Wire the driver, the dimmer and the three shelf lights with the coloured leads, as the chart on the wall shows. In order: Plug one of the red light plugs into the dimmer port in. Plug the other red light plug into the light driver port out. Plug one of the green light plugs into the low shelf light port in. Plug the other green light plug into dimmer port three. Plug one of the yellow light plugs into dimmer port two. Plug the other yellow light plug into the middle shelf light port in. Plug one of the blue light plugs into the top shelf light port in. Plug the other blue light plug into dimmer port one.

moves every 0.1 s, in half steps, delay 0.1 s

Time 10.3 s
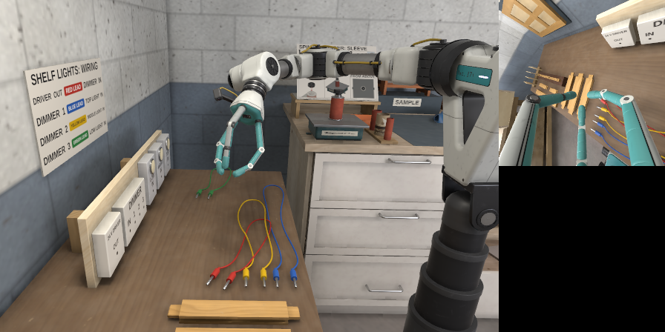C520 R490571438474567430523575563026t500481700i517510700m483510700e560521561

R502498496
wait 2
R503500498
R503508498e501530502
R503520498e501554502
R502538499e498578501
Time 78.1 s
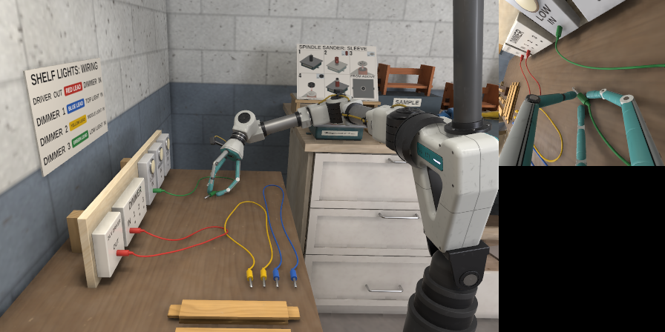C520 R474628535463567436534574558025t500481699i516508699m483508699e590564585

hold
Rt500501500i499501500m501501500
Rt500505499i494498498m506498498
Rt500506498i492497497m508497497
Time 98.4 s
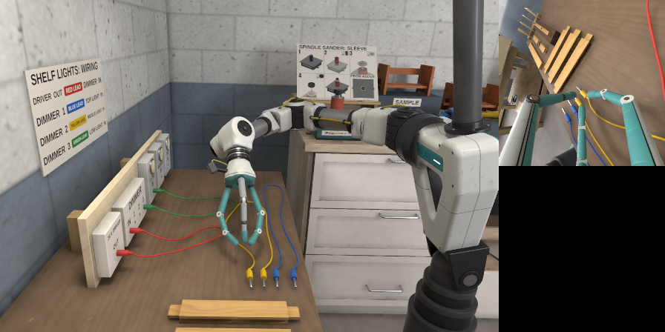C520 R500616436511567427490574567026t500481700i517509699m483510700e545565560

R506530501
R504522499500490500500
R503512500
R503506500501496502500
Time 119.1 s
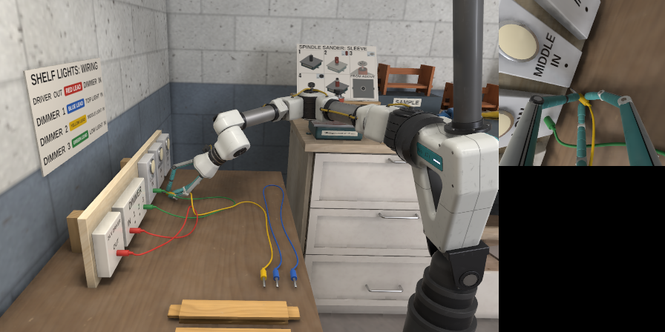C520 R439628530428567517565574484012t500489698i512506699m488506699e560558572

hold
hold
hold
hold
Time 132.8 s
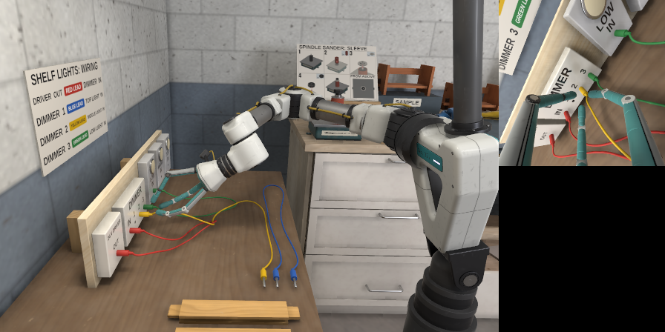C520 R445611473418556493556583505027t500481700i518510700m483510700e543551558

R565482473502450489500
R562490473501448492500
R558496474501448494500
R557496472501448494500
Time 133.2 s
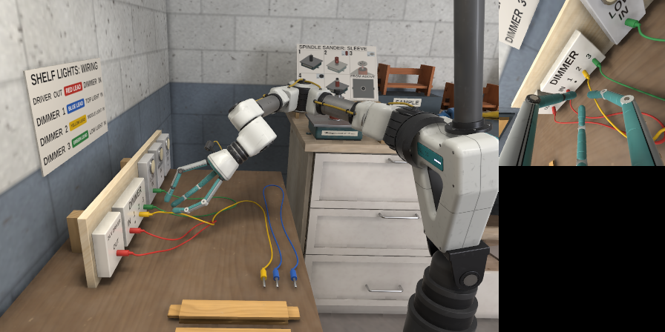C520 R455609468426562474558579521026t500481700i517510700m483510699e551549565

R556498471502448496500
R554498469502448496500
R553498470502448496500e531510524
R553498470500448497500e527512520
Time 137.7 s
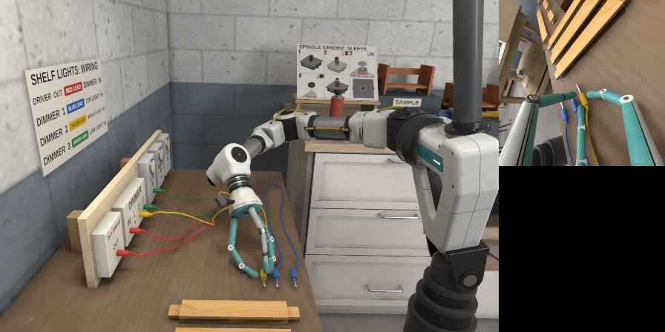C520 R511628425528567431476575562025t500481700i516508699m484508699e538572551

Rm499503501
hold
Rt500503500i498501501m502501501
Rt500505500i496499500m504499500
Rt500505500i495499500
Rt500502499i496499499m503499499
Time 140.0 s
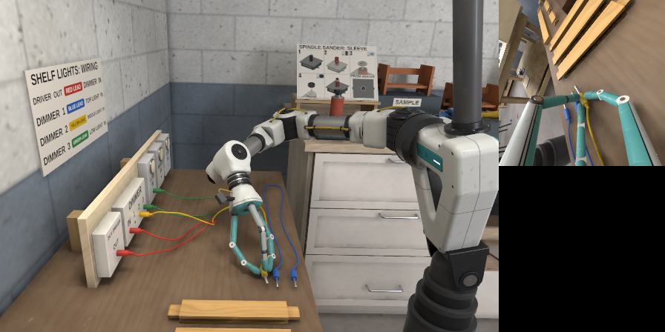C520 R511625425528567431476575562011t500490698i512504699m488505699e538571551

R502458499
R502468499
R502480499
hold
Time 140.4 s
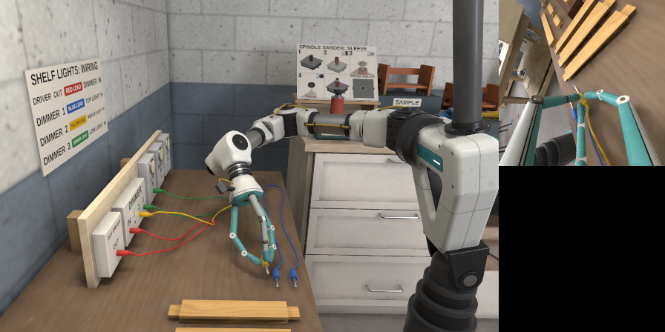C520 R511619425528567431476575562011t500490698i512504699m488505699e538568552

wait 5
R502500499
hold
hold
R499492508501504502500
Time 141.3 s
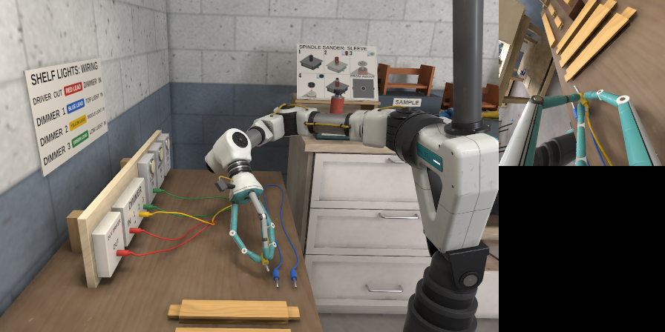C520 R511618425528567431476575562011t500490698i512504699m488505699e538568552

R493484520501510502500
R486472541501518502500
R477464560500526500500
R468464584500536500500e570478573
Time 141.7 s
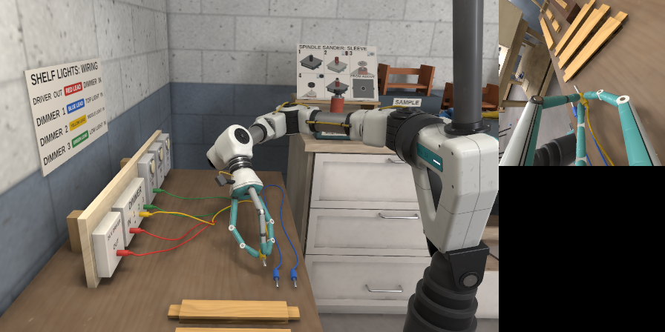C520 R509615430522567429480574564011t500490698i512504699m488505699e542566556

R460468603500542500500e586478581
R455478616500548500500e598480584
R453486620500550500500
R453494620500552500500
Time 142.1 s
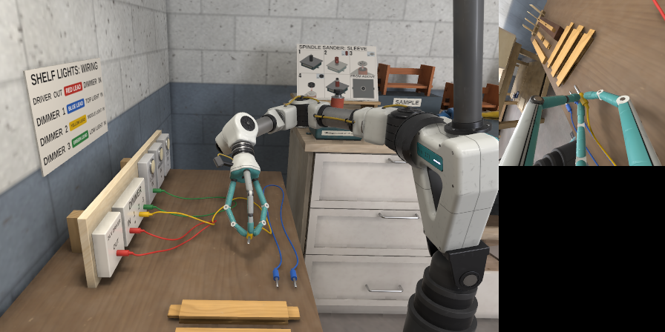C520 R501612446505567426496574567011t500490698i512504699m488505699e555563569

R453496620500552500500
R453498620500552500500
R453498620502552499500
R452498619502552499500
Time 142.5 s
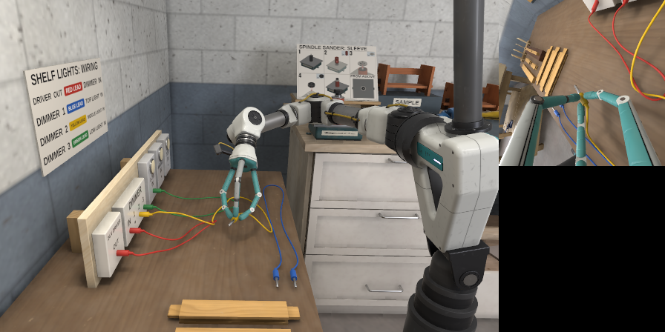C520 R492611465485567427514574565011t500490698i512504699m488505699e570562578

R452498619500552500500
R452496619501552502500
R452498619501552502500
R451496617501552502500
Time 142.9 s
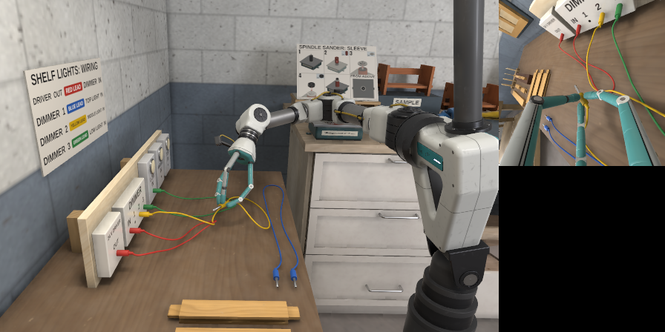C520 R484612484466567434531574559011t500490698i512504699m488505699e582562583

R451496617500552500500
R451498617500552500500
R449498616500552500500
R449498616503552500500
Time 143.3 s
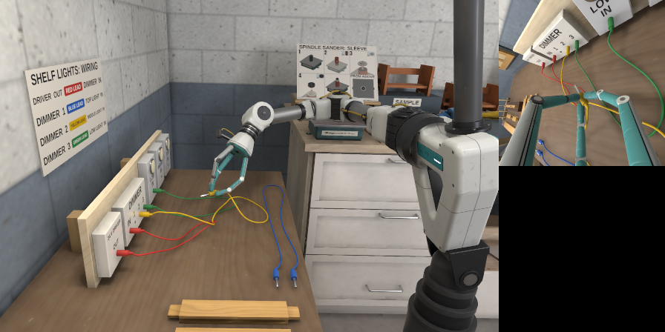C520 R476611501451567444545574550011t500490698i512504699m488505699e589561585

R448496614503554500500
R448494614503554500500
R448496614501554502500
R447498615501552502500
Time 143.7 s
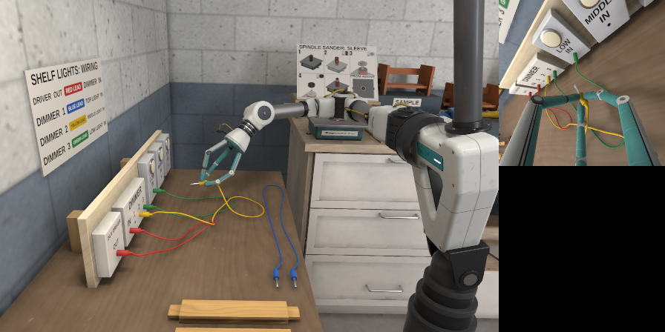C520 R467612520438567460557574536011t500490698i512504699m488505699e593560586

R444500612501552502500e496492501
R443508598500544500500e479492496
R443518578500536500500
R451526552500524500500
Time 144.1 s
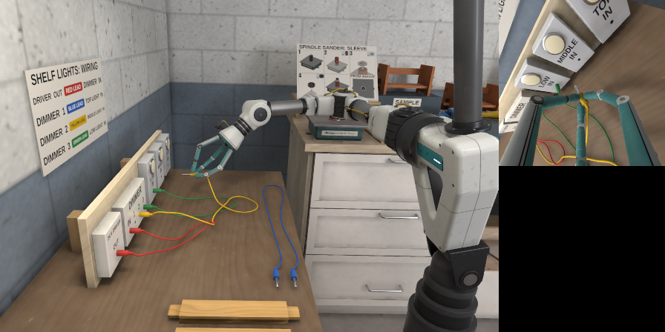C520 R458612538429567477564574520011t500490698i512504699m488505699e594559586

R460528527
R474522509501508502500
R484514502
R493508498
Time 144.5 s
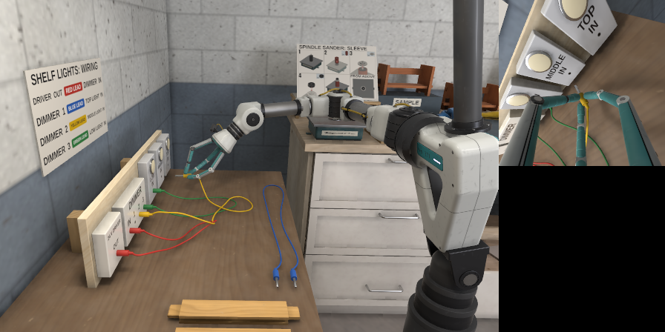C520 R451617544428567483565574515011t500490698i512504699m488505699e588559584

hold
R500500497
hold
hold
hold
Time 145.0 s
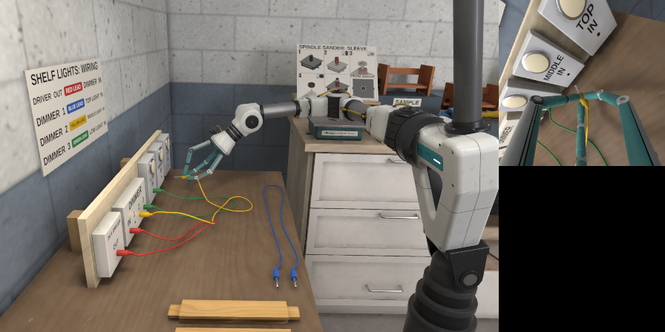C520 R450618544427567484565574515011t500490698i512504699m488505699e588560584

hold
R502494496
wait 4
R498498497
R490498497
R480498497
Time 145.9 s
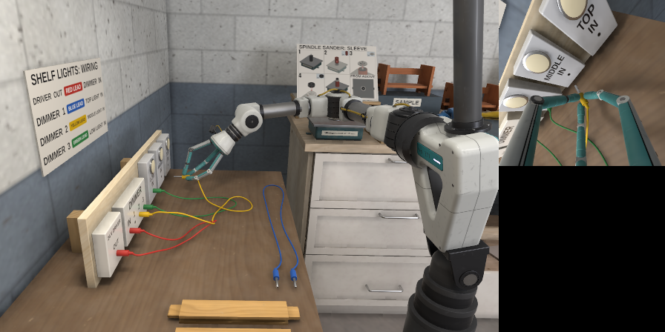C520 R450618544427567484565574515011t500490698i512504699m488505699e588560584

R472498496
R466496495500500503500
R465496496
R468496497500502503500
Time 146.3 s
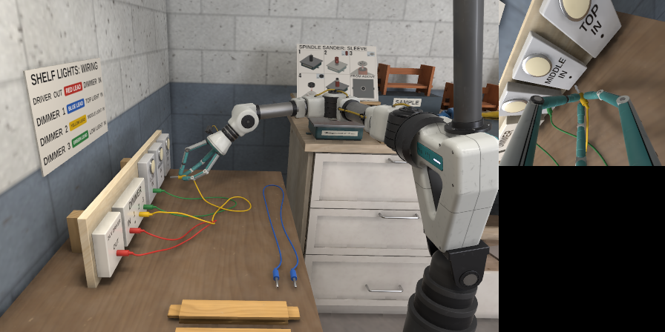C520 R446618544427566483565575515011t500490698i512504699m488505699e583560583

R473496498
R479498496
R483498498
R485498496
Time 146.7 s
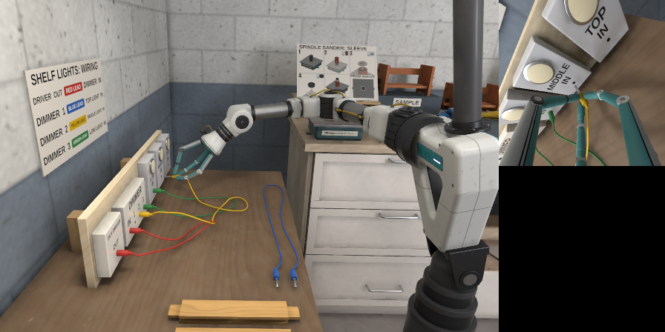C520 R441618544427566484564575514011t500490698i512504699m488505699e580560582

R485498496
R484496499
R483496498
R483496498
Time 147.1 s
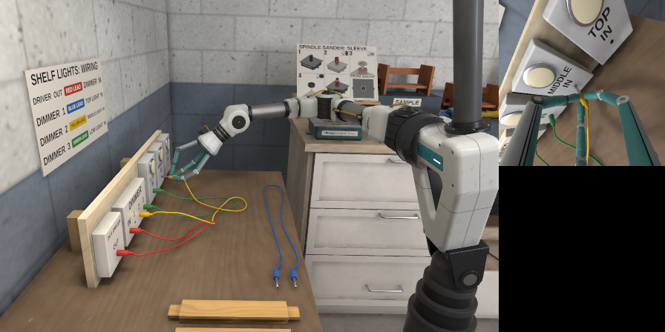C520 R438618544426566484564575514011t500490698i512504699m488505699e577560581

R485496496
R488496497
R489496496i494498498
R492496496
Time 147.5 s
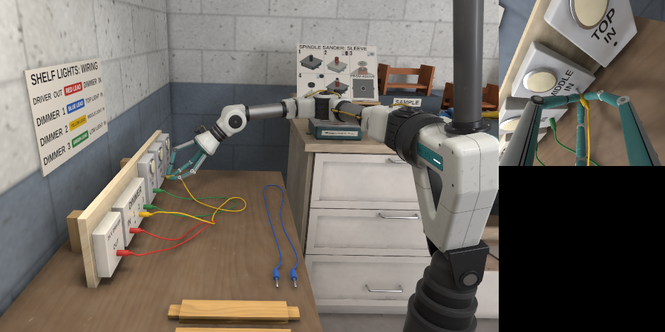C520 R436618544427566484564575514011t500490698i511505699m488504699e575560580

hold
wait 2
Ri496498499m505500499
Rt500497501i499500500m502502500
Rt500493502i503502501m498504501
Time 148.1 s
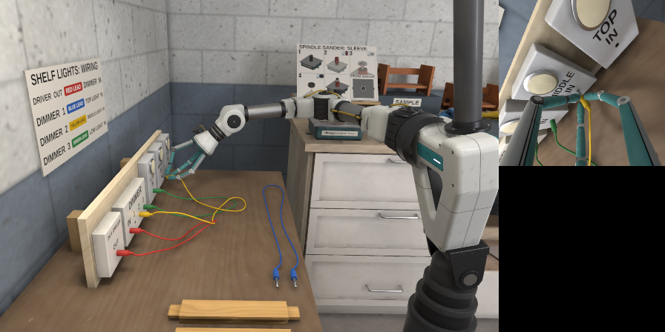C520 R435618544427566484564575514011t500490698i511506699m488505699e575560580

Rt500493502i504503501m497504501
Rt500495501i504503501m496504501
Ri503502500m498502500
R505498496500502503500i501501500
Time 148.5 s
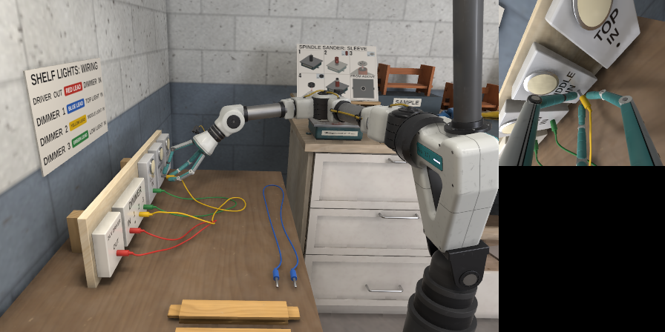C520 R435618544426566484564575514023t500482700i516509700m484509700e574560580

R509498498499504506500
R516502498498510511500
R525504496496518518500
R532508493497524522500
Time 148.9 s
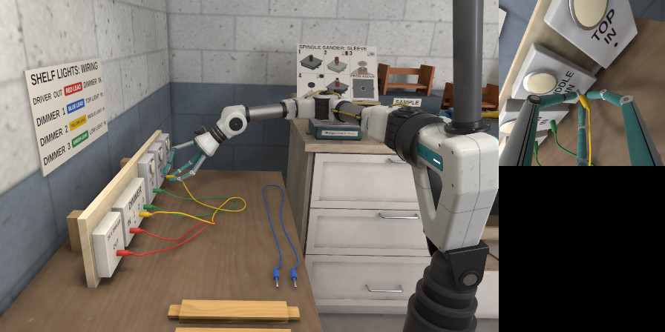C520 R436618544423562487561578511024t500482700i516509700m484509699e577560581

R536510491496526528500
R533508490498524527500e527502510
R528506491498520524500
R518500494499514518500
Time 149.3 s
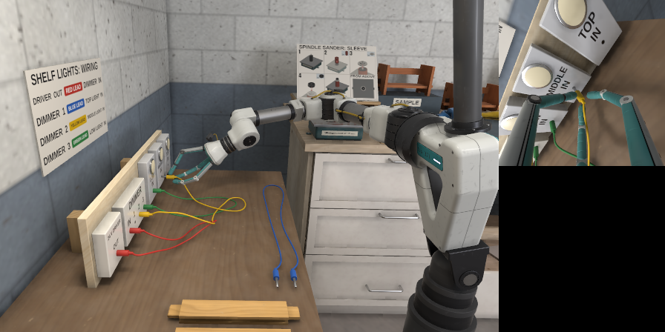C520 R440620544415552495552585503024t500482700i516509700m484509699e581561582

hold
hold
hold
hold
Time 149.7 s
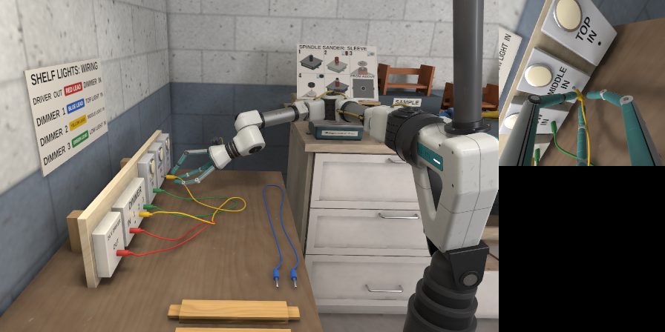C520 R441620544412547499547588500024t500482700i516509700m484509699e583561583

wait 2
R506496498
R507494500
hold
R507494500
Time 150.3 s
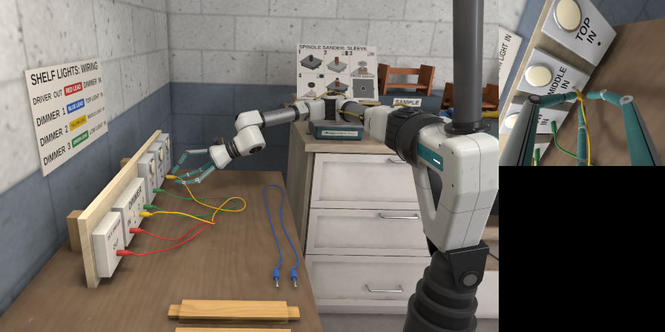C520 R442619544412547499547588500024t500482700i516509700m484509699e584561583

hold
hold
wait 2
Rt500503500i498498500m501499500
Rt500505500i496497500m504497500
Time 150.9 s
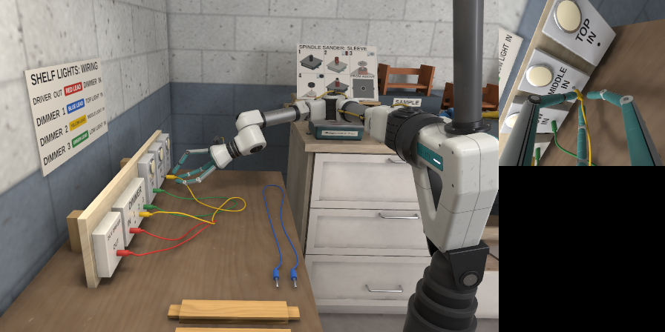C520 R442619544412547499547588500023t500483700i515509700m485509699e584561583

Rt500505500i495497500
Rt500505500i495497500m504498500
Rt500505500i495497500m504498500
Rt500505500i495497500m504498500
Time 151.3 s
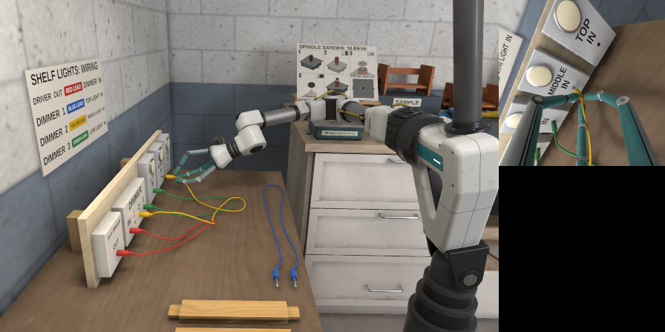C520 R442619544412547499547588500012t500488700i510506700m488506699e584561583

Rt500506500i495497500m504498500
R500498497t500506500i499500500m505497500
Rt500501500
R498498497m506496499
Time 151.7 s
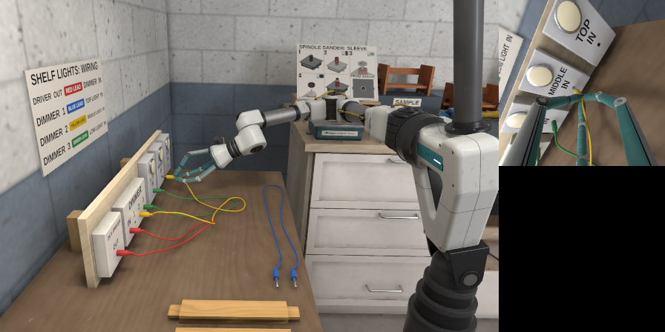C520 R442619544412547499547588500006t500493700i509505701m490506701e584561583

R494498495i499499499m507496499
R488494494m507496499
R481494494t500503499i495497498m505497498
R475494496t500507498i489494496m510494495
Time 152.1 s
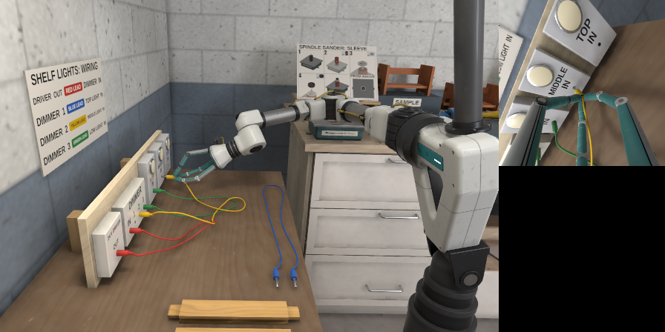C520 R442619544412547499547588500005t500494699i509506700m493505701e584561583

R472496496t500508497i486492494m513492493
R470498497
R465500496t500502500i489493496m510493496
R460500497
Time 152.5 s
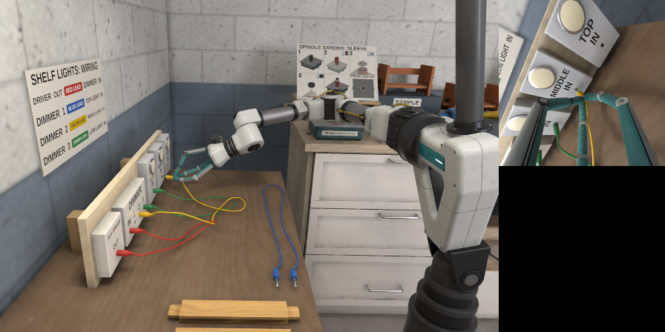C520 R440618544412547499547588500001t500500696i509507700m493506700e582561582

R456502498
R458504497
R460506497
R466508498
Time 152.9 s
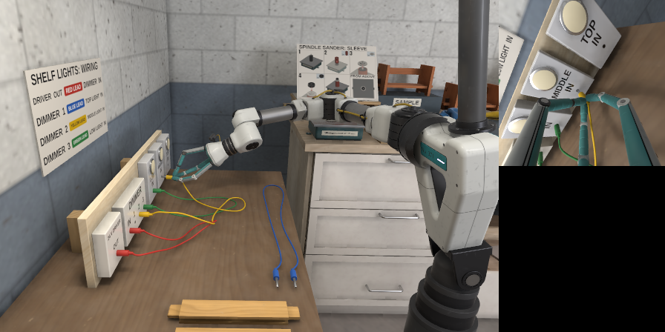C520 R439617544412548500548588500007t500504695i509510700m493510700e580561582

R473508498
R478508497
R480508497
hold
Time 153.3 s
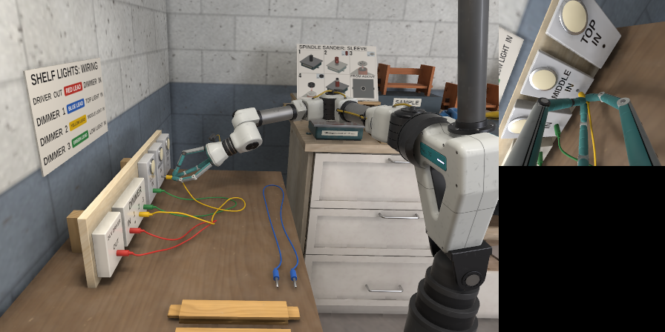C520 R439617544412548500548588500006t500503695i509509700m493509700e580561582

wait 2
Rt500499501i490492497m509492497
Ri496497499m503497499
Rt500499500i501500500m499500500
Ri501501500m499500500
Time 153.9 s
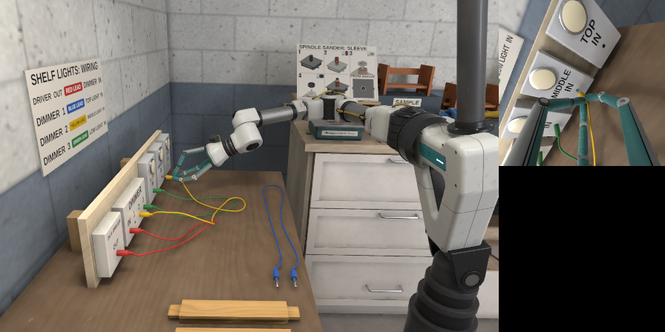C520 R439617544412548500548588500006t500503695i509509699m492509699e581561582

Rt500497501i502500501m498500501
Rt500495502i502500501m498500501
Rt500489503i502501500m497502500
R500502497t500484502i505502499m495502499
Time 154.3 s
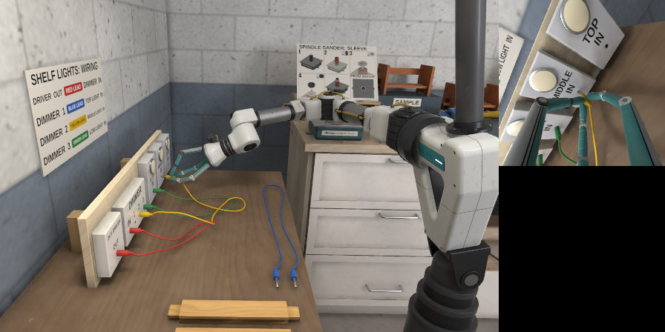C520 R436618543412547499547588501010t500498696i514511700m489510700e579561581

Rt500482503i505501499m496500499
Rt500485503i503499500m498498500
Rt500497502i499498500
R513498498t500503500i497498500m500499500
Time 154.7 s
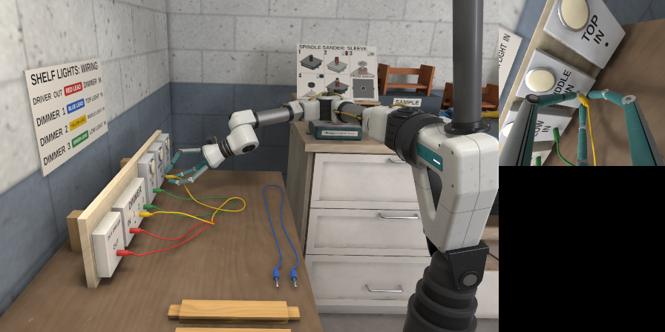C520 R436619543412547499547588501028t500479699i519512699m485510699e579562581

R522502499i497498500
R532506499
R536506498
R529506498
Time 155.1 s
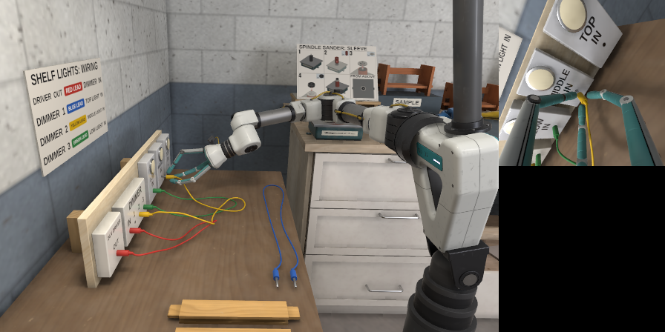C520 R438619544412547499547588501023t500482699i516509700m485509700e581562582

R520502497
hold
hold
hold
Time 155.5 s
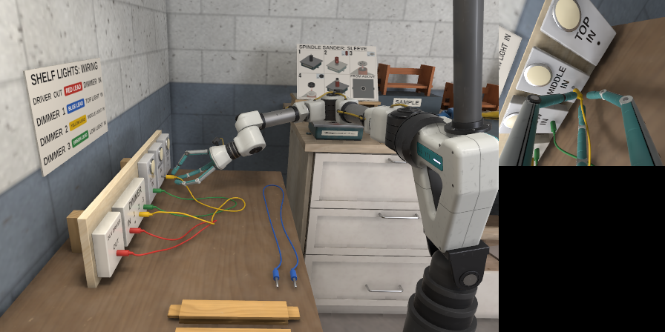C520 R442620544412547499547588500023t500482699i515509700m485509699e584562583

hold
Rt500504500i496497500m504497500
hold
Rt500504500i495497500m504497500
Rt500504500i495498500m505498500
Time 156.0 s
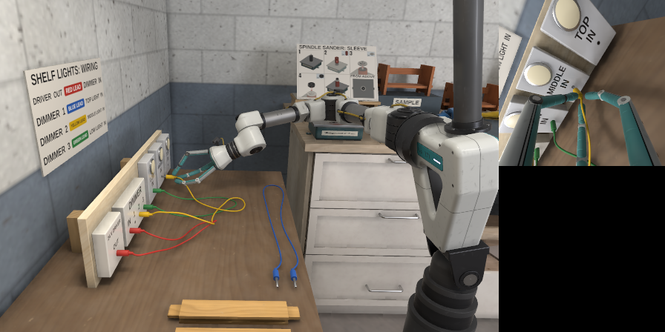C520 R442620544412547499547588500015t500486699i511506700m488506700e584562583

Rt500499500i495498500m505498500
Ri495497500m505498500
Ri495497500m505497500
Ri500500499m505497500
